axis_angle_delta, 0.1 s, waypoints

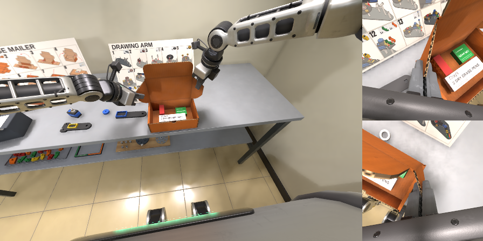R 550 -150 170, 25 14 -96, 67 -74 7, 2. L 547 108 146, 58 -47 -66, -68 -73 -7, 2. Base. Head -8 52. Camera 115 -10 492, 61 -9 -78, -14 -99 0

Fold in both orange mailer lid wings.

right position: -0.7 0.8 -0.2; rotation: 0.10 -0.07 -0.99 13.8; gripper: 0.0
left position: -0.7 -0.9 -0.4; rotation: -0.11 -0.06 0.99 13.8; gripper: 0.0
base: 0.0 0.0 0.0
head: -0.1 -0.2
